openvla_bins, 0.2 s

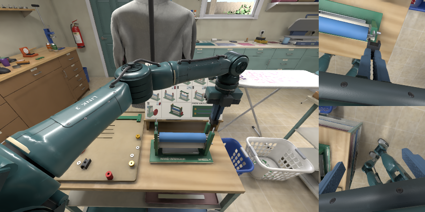R 391 126 205, 0 80 59, 42 54 -73, 110. L 223 39 507, 0 81 59, 100 2 -2, 7. Base. Head 21 36. Camera 579, 0 -80 -59

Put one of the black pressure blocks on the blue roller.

128 128 128 128 128 128 255 127 139 137 128 124 127 1 128 128 128 128 128
